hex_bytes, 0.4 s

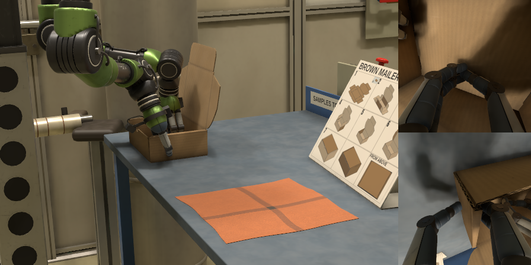R -108 505 1798, 23 90 37, -32 -29 90, 4, tips 0 -12 143, 12 8 145, -12 10 145. L -91 520 1940, 13 94 -32, -33 35 88, 0, tips 0 0 142, 12 -4 145, -12 -3 145. Base. Camera 536, -1 25 97, 100 4 0

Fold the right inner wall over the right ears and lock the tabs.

80680481293D7EA789FFF800800800800800800800800800800800800800800800FED8008A384E80078084480077B845800800800
